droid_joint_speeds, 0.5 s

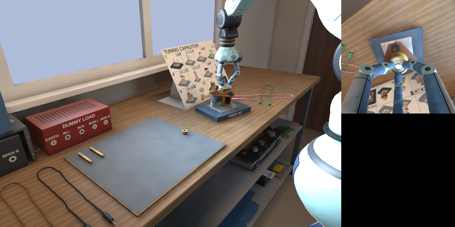R joints 25 32 96 4 46 -61, 464 -223 942, 0 -1 -100, 83 55 0, 22, tips 0 -19 146, 17 10 146, -16 10 146. Torso joints 286. Base. Camera -57 641 1234, 64 -65 -40, -72 -69 -3

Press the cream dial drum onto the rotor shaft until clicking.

[0.00, -0.08, 0.01, 0.00, 0.06, 0.00, 0.68, 0.000, -0.032, 0.002, 0.027, 0.015, 0.002, -0.029, 0.015, 0.003, 0.000, 0.000, 0.000, 0.000]
